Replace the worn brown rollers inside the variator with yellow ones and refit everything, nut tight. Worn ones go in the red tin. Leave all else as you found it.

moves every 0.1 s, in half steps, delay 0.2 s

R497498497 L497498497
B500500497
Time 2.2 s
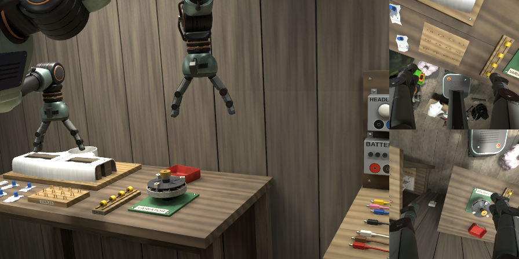C512 R503552549500600500401500517126t500425646i512574647m488574647e505445485 L387584612500600500599500483126t500575645i512426647m488426647e357534538

B502499490
B504499481
B506498470
L500498500 B507498461
B509496451
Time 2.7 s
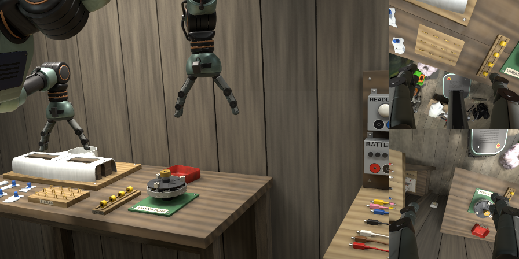C512 R505552546500600500402500520126t500425646i512574647m488574647e506445483 L391584612500600500598500480126t500575645i512426647m488426647e360534539

B510496444
B511495437
B512495431
B513495424
B514495420
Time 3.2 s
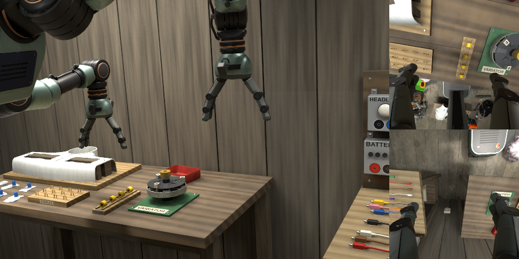C512 R522552526500600500407500537126t500425646i512574647m488574647e511445463 L422584612500600500593500463126t500575645i512426647m488426647e377534545

B515494417
B515493416
B515494417
B515494416
B515494418
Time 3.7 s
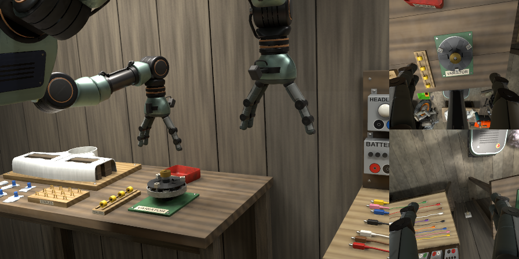C512 R542552484500600500423500564126t500425646i512574647m488574647e512445431 L473585597500600500576500436126t500575645i512426647m488426647e407534548

B513494424
B513495426
B512496433
B511496438
B509496448
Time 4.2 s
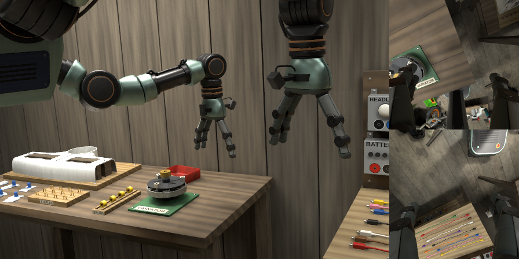C512 R547552443500600500445500583126t500425646i512574647m488574647e503445400 L513584571500600500555500417126t500575645i512426647m488426647e437534542

B508497455
B507498465
R496496500 B504498476
B502499485
hold
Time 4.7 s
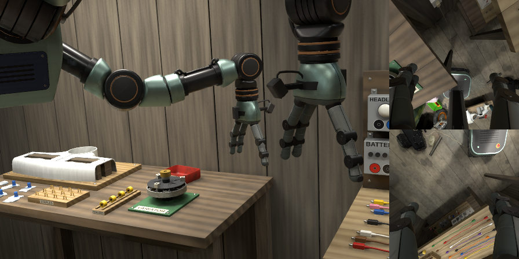C512 R545552418500600500459500591126t500425646i512574647m488574647e494445382 L533584550500600500541500409126t500575645i512426647m488426647e454534534

hold
hold
hold
hold
hold
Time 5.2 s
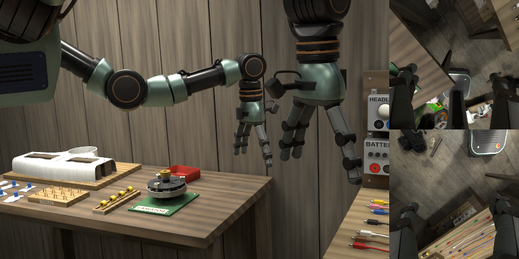C512 R544552416500600500461500592126t500425646i512574647m488574647e492445380 L534584548500600500539500408126t500575645i512426647m488426647e456534533

hold
hold
hold
L492498510500504500500t500494500i500506500m500506500
L485500518500510500500t500488500i500512500m500512500
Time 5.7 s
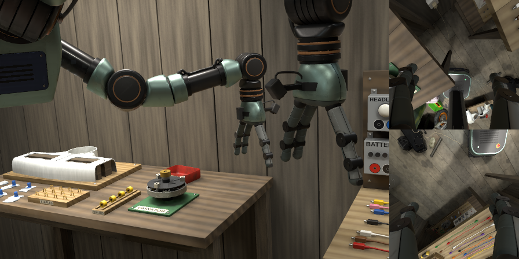C512 R544552416500600500461500592126t500425646i512574647m488574647e492445380 L534584548500600500539500408126t500575645i512426647m488426647e456534533

L474502533500520500500t500488500i500512500m500512500
L465502544500528500500t500490500i500511500m500511500
L458504559500536500500t500493500i500511500m500511500
L450504568500542500500t500495500i500511500m500511500
L448506572500544500500t500495500i500511500m500511500
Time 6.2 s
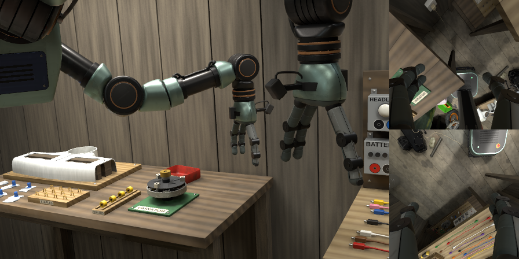C512 R544552416500600500461500592126t500425646i512574647m488574647e492445380 L529585555500600500524500403102t500560646i512441647m488441647e453538535

L449506570500544500500t500494500i500511500m500511500
L449504570500544500500t500492500i500511500m500511500
L447504569500544500500t500491500i500511500m500511500
L444506566500544500500t500491500i500512500m500512500
L441506558500544500500t500491500i500505500m500505500
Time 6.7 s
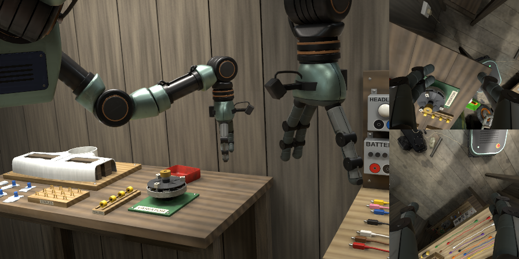C512 R544552416500600500461500592126t500425646i512574647m488574647e492445380 L516587574500600500484500401076t500551646i512458647m488458647e444546545

L434506553500544500500t500492500i500505500m500505500
L428506547500544500500t500491500i500503500m500503500
L423506538500544500500t500498499i500504499m500504499
L420506535500544500500t500489498i500511498m500511498
L418506534499544502500t500497500i500501500m500501500
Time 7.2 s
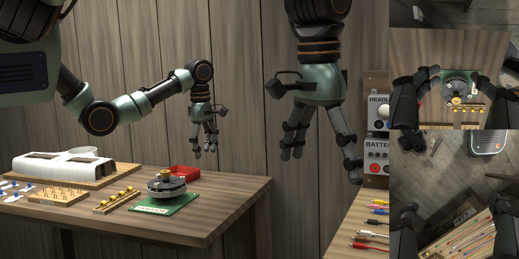C512 R544552416500600500461500592126t500425646i512574647m488574647e492445380 L500589588500600500447501415053t500538646i512468647m488468647e431552556

L420506533499544502500t500488498i500507499m500507499
L420506535500544500500t500500501i500496501m500496501
L423508532500542500500
L433514527500536500500
L444522521500530500500
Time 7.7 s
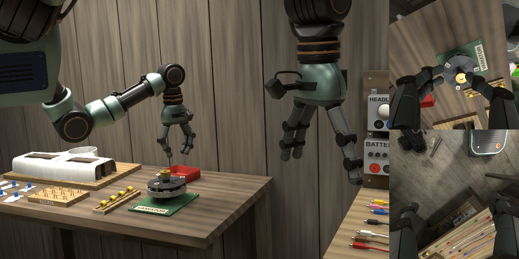C512 R544552416500600500461500592126t500425646i512574647m488574647e492445380 L481590596500600500420500440038t500529645i512474646m488474646e411557566

L466526515500518500500
L479530509499510502500
L490524503
L496516500
L498508499
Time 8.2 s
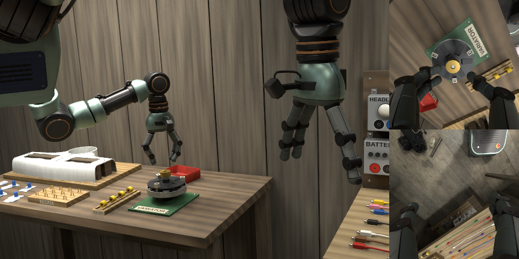C512 R544552416500600500461500592126t500425646i512574647m488574647e492445380 L469597601500600500408500460046t500532646i512470647m488470647e397556572

hold
hold
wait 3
L497496501
hold
hold
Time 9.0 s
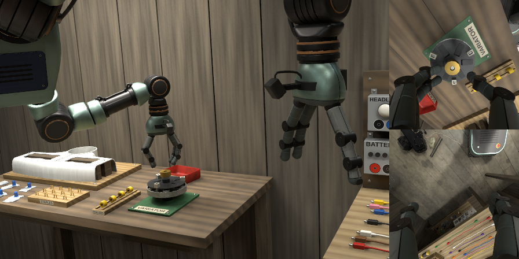C512 R544552416500600500461500592126t500425646i512574647m488574647e492445380 L469599601500600500408500460046t500532646i512470647m488470647e397557571

hold
L499502497
L501508498
L501518498501500498500
L501524498
L501528498
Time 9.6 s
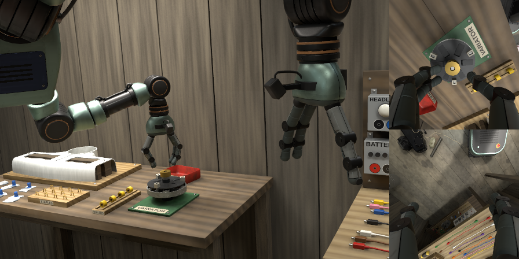C512 R544552416500600500461500592126t500425646i512574647m488574647e492445380 L470599601500600500408500460046t500532646i512470647m488470647e397557571

L501526498
L498518499
L498512499
hold
hold
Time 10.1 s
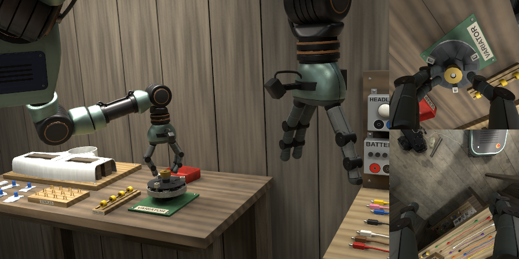C512 R544552416500600500461500592126t500425646i512574647m488574647e492445380 L470606600500600500408500460046t500532646i512470647m488470647e397558569

L497498501
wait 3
Lt500494500i500505500m500505500
hold
Lt500494500i500505500m500505500
Lt500494500i500505500m500505500
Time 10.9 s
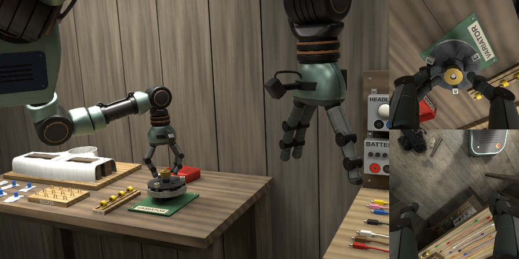C512 R544552416500600500461500592126t500425646i512574647m488574647e492445380 L470607600500600500408501460044t500531646i512470647m488470647e397558568

Lt500494500i500505500m500505500
Lt500494500i500505500m500505500
L498498499t500499500i500505500m500505500
Lt500494498i500504499m500504499
Lt500483493i500512496m500512496
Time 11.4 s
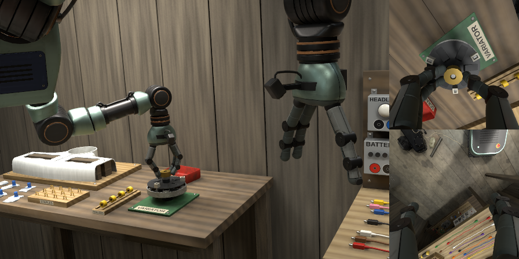C512 R544552416500600500461500592126t500425646i512574647m488574647e492445380 L470607600501600500408501460028t500523646i512478647m488478647e397558568

Lt500473488i500519493m500519493
L498498499500486500500t500471486i500521491m500521491
L497496501500460500500m500522492
L497494501500430500500i500521492
L497494501500406500500
L497494501500394500500
L497494501500388500500
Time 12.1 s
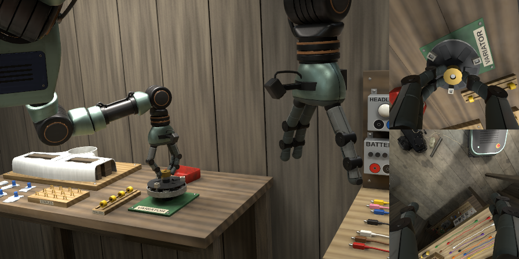C512 R544552416500600500461500592126t500425646i512574647m488574647e492445380 L470607600500600500422500437024t500520645i512480646m488479647e397558568

L497494501500390500500
L497494501500388500500
L497494501500388500500
L497494501501388498500
L497494501501388498500
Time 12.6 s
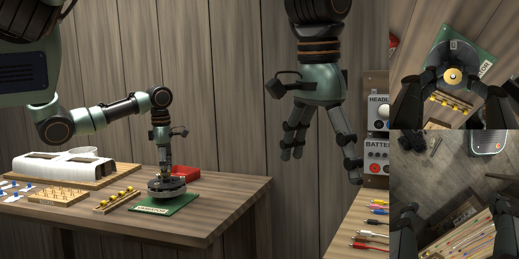C512 R544552416500600500461500592126t500425646i512574647m488574647e492445380 L471607600500600500509500400024t500520645i512480646m488480647e398558568

L495494502500386500500
L495494502498386499500
L495494502500386500500
L495494502500398500500
L496496500500416500500
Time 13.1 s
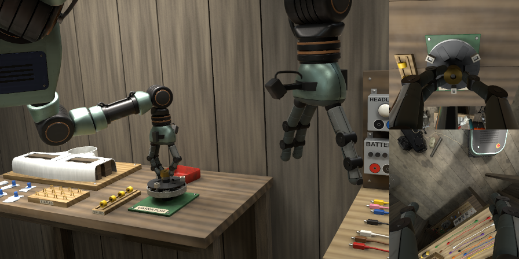C512 R544552416500600500461500592126t500425646i512574647m488574647e492445380 L471607600500600500589500455024t500520645i512480646m488480647e398558568

L496496500500442500500
L494494500500472500500
hold
hold
hold
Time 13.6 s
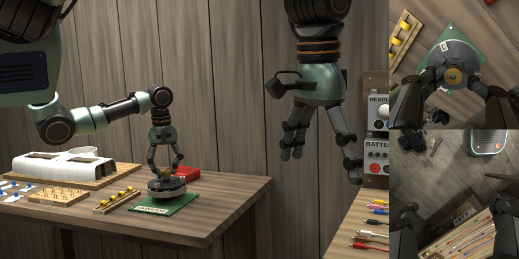C512 R544552416500600500461500592126t500425646i512574647m488574647e492445380 L471607601500600500599500517024t500521645i512480646m488480647e398558569

L494496500500502500500t500485495i500511497m500511497
L494496500500504500500t500499500i500501500m500501500
L496496500500506500500t500501500i500499500m500499500
L496496500500510500500t500502500i500497500m500497500
L496498499500530500500t500502499i500496499m500496499
L496498499500554500500t500506499i500494500m500493500
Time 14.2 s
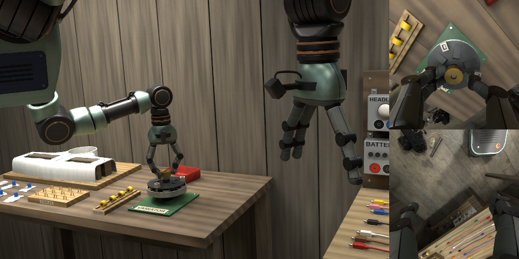C512 R544552416500600500461500592126t500425646i512574647m488574647e492445380 L471606601500600500599500515028t500524646i512479647m488479647e398558569

L498500499500580500500t500506499i500495500
L498500499500600500500i500496500
L499498497501610498500t500501500
L496498499501610498500
L496498499500610500500
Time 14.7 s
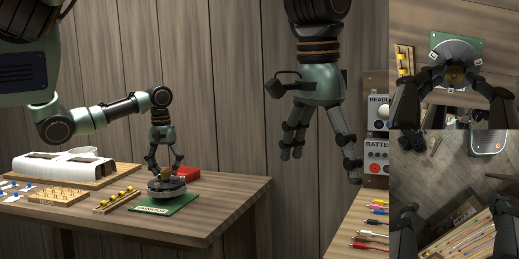C512 R544552416500600500461500592126t500425646i512574647m488574647e492445380 L471606600500600500588500452041t500530645i512472646m488472647e398558569

L496498499500612500500
L498498499500612500500
L496498500500614500500
L497498501500614500500
L496498500501612498500
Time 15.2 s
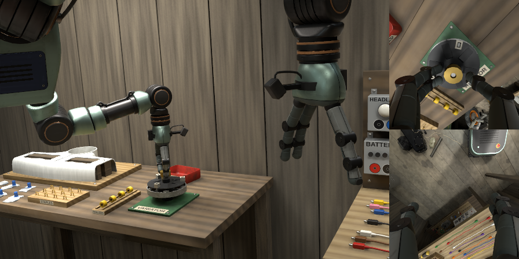C512 R544552416500600500461500592126t500425646i512574647m488574647e492445380 L470606600500600500507500400041t500530645i512472646m488472647e398558569

L497498501501614498500
L496498500500612500500
L497498501500614500500
L497500501500614500500
L499500502500614500500
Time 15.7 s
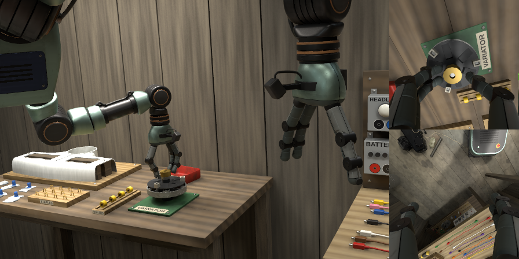C512 R544552416500600500461500592126t500425646i512574647m488574647e492445380 L470606600500600500419500442041t500530645i512472646m488472647e397558569

L497498501500614500500
L497498501500614500500
L497498501501614498500
L499498502501614498500
L499498502500614500500
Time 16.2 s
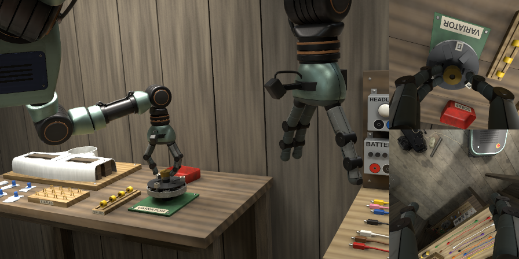C512 R544552416500600500461500592126t500425646i512574647m488574647e492445380 L470606601500600500408500539041t500530645i512472646m488472647e397558569

L499498502502614501500
L500498500500614500500
L498500499500614500500
L498498499500614500500
L498498499500612500500
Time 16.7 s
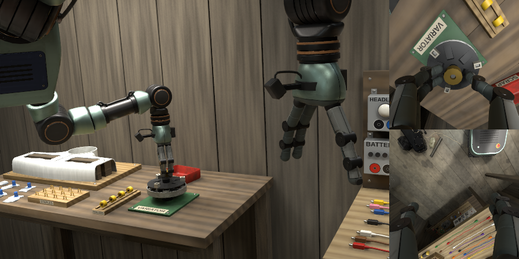C512 R544552416500600500461500592126t500425646i512574647m488574647e492445380 L470606601500600500485500599041t500530645i512472646m488472647e397558569

L500498500501612498500
L500500500501596498500
L498500499500576500500
L498498499500544500500
hold
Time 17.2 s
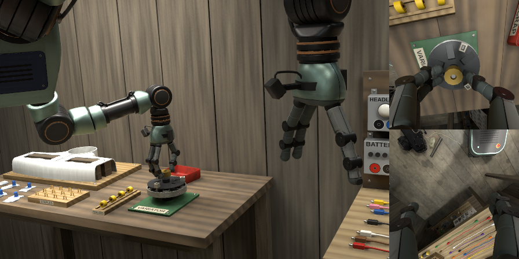C512 R544552416500600500461500592126t500425646i512574647m488574647e492445380 L471606601501600500571500571041t500530645i512472646m488472647e398558569

hold
hold
Lt500495500i500505500m500506500
hold
Lt500495500
Lt500495500i500504500m500506499
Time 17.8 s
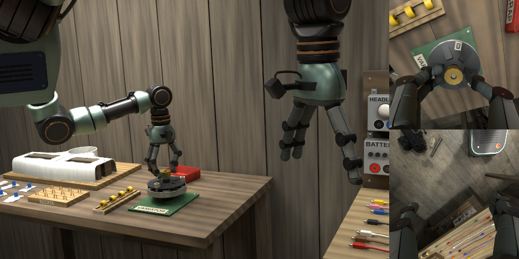C512 R544552416500600500461500592126t500425646i512574647m488574647e492445380 L471606601501600500579500561039t500529645i512472646m488472647e398558569

Lt500495500i500504500m500506500
Lt500501500i500504500
Lt500501500i500504500m500500499
Li500505500m500500499
Lt500493498i500503499m500506498
Lt500483494i500509496m500514496
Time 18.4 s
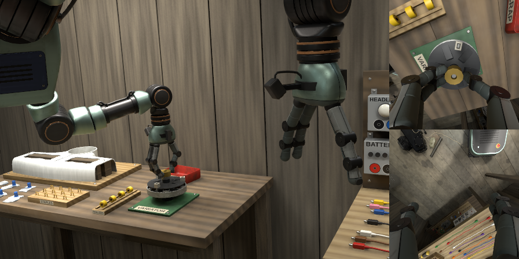C512 R544552416500600500461500592126t500425646i512574647m488574647e492445380 L470606601500600500579500562029t500525646i512480647m488479647e398558569

Lt500479492i500513495m500517495
Li500513495
L496498500500486500500
L496496500500460500500
L496496500500430500500
L496496500500406500500t500479491i500515494m500518493
L496496500500392500500t500476489i500517493m500521492
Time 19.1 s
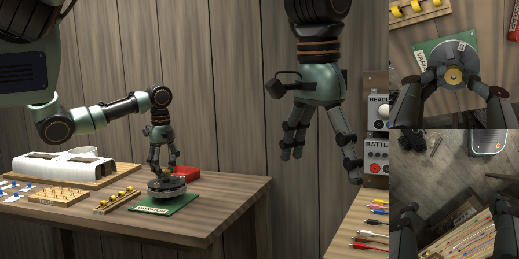C512 R544552416500600500461500592126t500425646i512574647m488574647e492445380 L471606601500600500571500571024t500522645i512481646m488480647e398558569

L496496500500388500500t500474488i500519492m500523491
L496496500500384500500
L496494500500386500500
L496494500500388500500
L496496500500388500500
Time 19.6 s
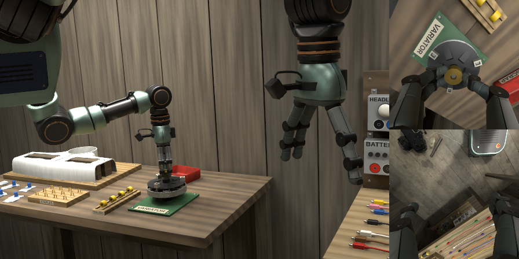C512 R544552416500600500461500592126t500425646i512574647m488574647e492445380 L470606601501600500484500599024t500521645i512481646m488480647e397558569

L496496500500386500500
L496494500500386500500
L496494500500386500500
L496496500500386500500
L496496500500386500500
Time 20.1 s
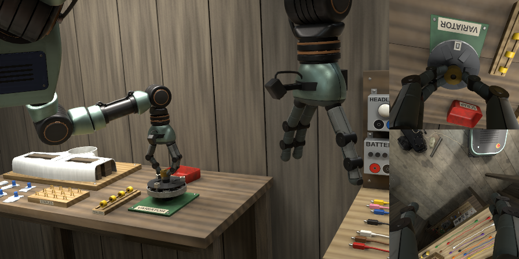C512 R544552416500600500461500592126t500425646i512574647m488574647e492445380 L470606600501600500404501529024t500521645i512481646m488480647e397558569

L496494500499388502500
L496494500499386502500
L496496500500386500500
L496496500500386500500
L496494500500386500500
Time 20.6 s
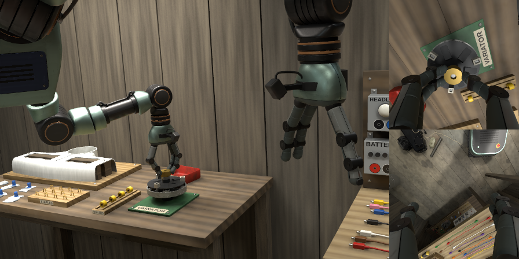C512 R544552416500600500461500592126t500425646i512574647m488574647e492445380 L470606600500600500418500442024t500521645i512481646m488480647e397558569

L496496500500384500500
L496496500500384500500
L496494500500388500500
L496496500498388499500
L496496500498386499500
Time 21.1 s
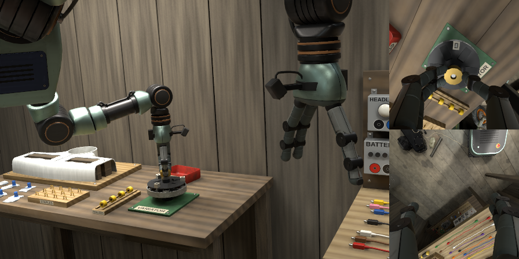C512 R544552416500600500461500592126t500425646i512574647m488574647e492445380 L471606600500600500517500401024t500521645i512481646m488480647e398558568

L496494500500384500500
L496496500500386500500
L496496500500388500500
L496496500500398500500
L496496500500414500500
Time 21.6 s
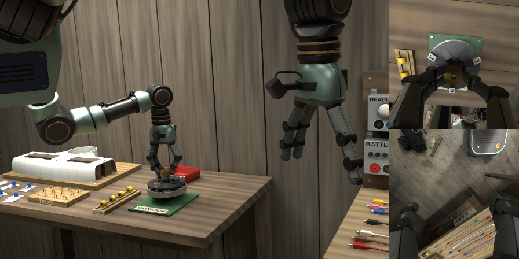C512 R544552416500600500461500592126t500425646i512574647m488574647e492445380 L471606601500600500593500463024t500521645i512481646m488481647e398558569

L496496500500442500500
L496496500500470500500
hold
hold
L496496499501504498500t500480492i500514495m500517494
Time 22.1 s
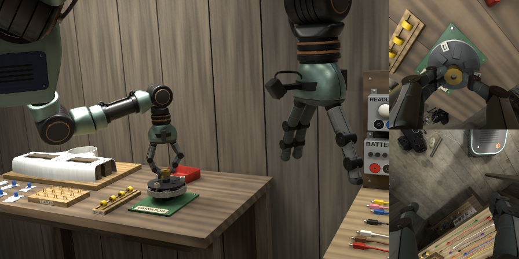C512 R544552416500600500461500592126t500425646i512574647m488574647e492445380 L471606601500600500598500518024t500521645i512481646m488481647e398558569

Lt500493498i500505499m500506499
L496496499500504500500t500501500i500499500m500499500
L496496499500510500500t500502500i500498500m500498500
L498498499500530500500t500502500i500497500m500496500
L498500499500554500500t500503500i500496500m500496500
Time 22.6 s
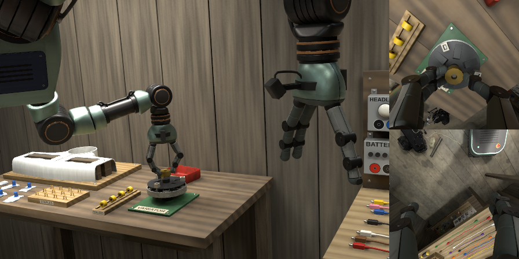C512 R544552416500600500461500592126t500425646i512574647m488574647e492445380 L470606601500600500599500516026t500524645i512481646m488480647e398558569

L498500499500580500500t500505500i500494500m500493500
L498500499500600500500t500505500i500494500
L496498499500608500500t500502500
L496498499500612500500
L496498499501614498500
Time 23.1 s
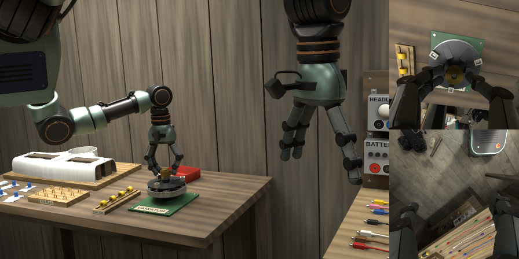C512 R544552416500600500461500592126t500425646i512574647m488574647e492445380 L470606601500600500588500453040t500530645i512473646m488472647e398558569

L498498499501612498500
L498498499500614500500
L498498499500614500500
L496498500500612500500
L496498500500612500500
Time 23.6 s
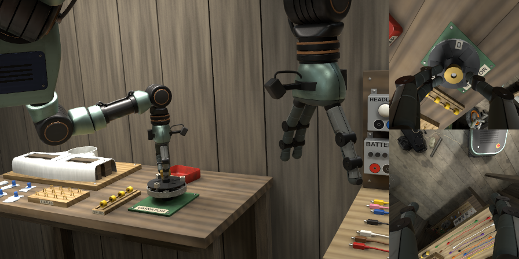C512 R544552416500600500461500592126t500425646i512574647m488574647e492445380 L470606600500600500506500400041t500530645i512472646m488472647e397558569

L496498500500612500500
L497498501500614500500
L497498501500616500500
L497498501500612500500
L497498501500614500500
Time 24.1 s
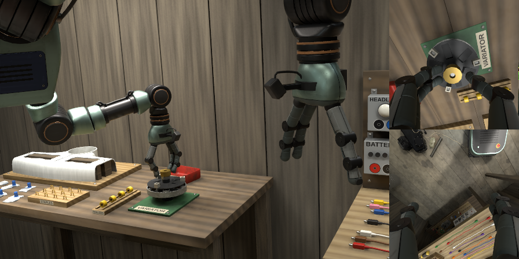C512 R544552416500600500461500592126t500425646i512574647m488574647e492445380 L470606600500600500419500442041t500530645i512472646m488472647e397558569

L497498501500612500500
L497498501501614498500
L499500502501612498500
L499500502500614500500
L499498502500614500500
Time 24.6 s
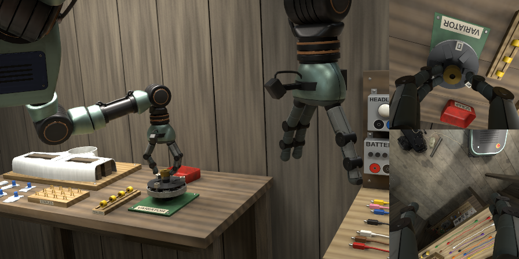C512 R544552416500600500461500592126t500425646i512574647m488574647e492445380 L470606601500600500404500529041t500530645i512472646m488471647e397558569

L497498501500614500500
L498498499500614500500
L498498499500614500500
L500498500500614500500
L500498500503612499500
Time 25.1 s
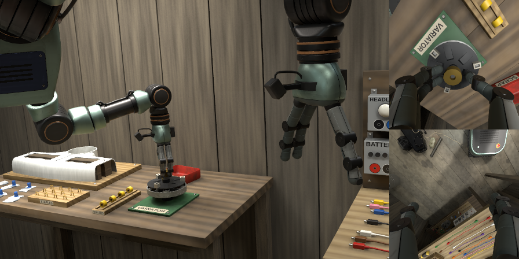C512 R544552416500600500461500592126t500425646i512574647m488574647e492445380 L470606601500600500485500599041t500530645i512472646m488471647e397558569

L500500500501610498500
L498500499500594500500
L498498499500574500500
L498498499500542500500
hold
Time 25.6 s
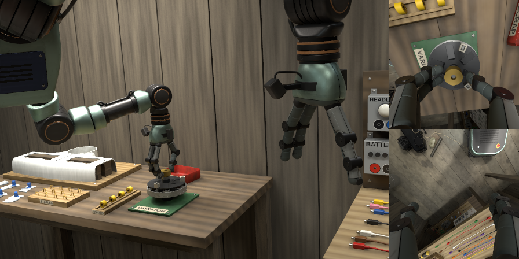C512 R544552416500600500461500592126t500425646i512574647m488574647e492445380 L470606601500600500566500575041t500530645i512472646m488471647e398558569

hold
L498498499500500500500
hold
Lt500496500i500503501m500505500
Lt500495500i500504501m500506500
Lt500495500i500505500
Lt500495500i500506500m500506500
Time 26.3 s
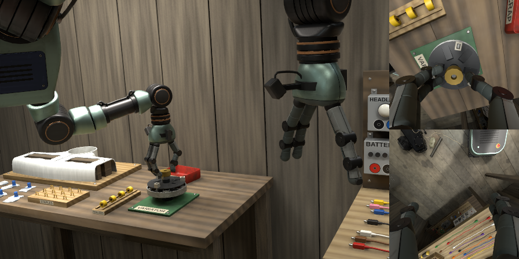C512 R544552416500600500461500592126t500425646i512574647m488574647e492445380 L470606601500600500579500562037t500528645i512473647m488474647e398558569

Lt500495500i500506500m500506500
Lt500500499i500505500m500506500
Lt500501500i500506500m500501500
Lt500493498i500504498m500505498
Lt500481494i500511496m500513495
Lt500473489i500517493m500519492
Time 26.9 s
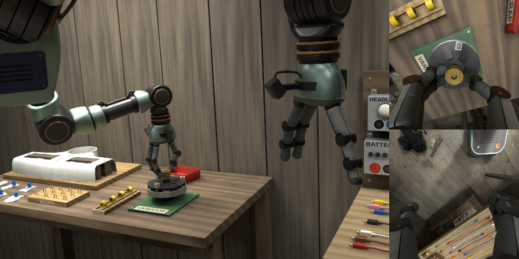C512 R544552416500600500461500592126t500425646i512574647m488574647e492445380 L470606601500600500579500562027t500524646i512481647m488480647e398558569

L497498501500496500500t500479492i500514495m500516494
L497496501500474500500
L496496500500444500500
L496494500500416500500
L496494500500398500500t500478491i500516494m500518493
L496494500500388500500t500475489i500518493m500520492
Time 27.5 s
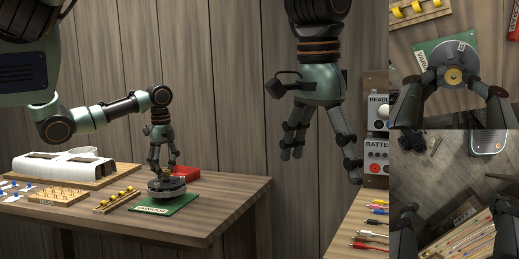C512 R544552416500600500461500592126t500425646i512574647m488574647e492445380 L470606601500600500566500575024t500522645i512481647m488480647e398558569

L496494500500386500500t500473487i500520491m500522491
L496494500500386500500
L496494500500388500500
L496494500502386501500t500474488m500523491
L496494500502386501500
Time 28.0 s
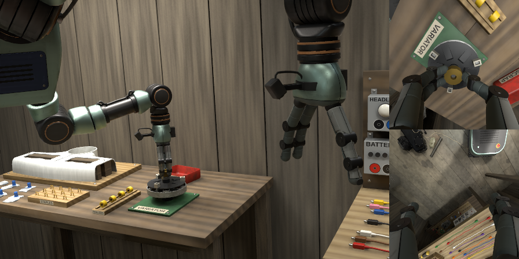C512 R544552416500600500461500592126t500425646i512574647m488574647e492445380 L470606601500600499475501597023t500521645i512481646m488480647e397558569

L496494500500386500500
L496494500500386500500
L495492502500386500500
L496492500500384500500
L496492500500386500500
